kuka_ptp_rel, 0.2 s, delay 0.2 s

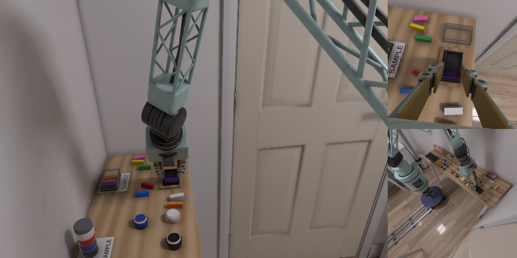R joints -37 43 117 -107 19 141, 753 403 54, 52 -1 -85, -1 -100 0, 45. Torso joints 148. Camera -65 392 618, 89 -8 -44, -11 -99 -3

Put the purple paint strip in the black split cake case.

PTP_REL {A1 0.00, A2 0.37, A3 0.10, A4 -1.25, A5 0.16, A6 1.32}
GRIP(40.6)
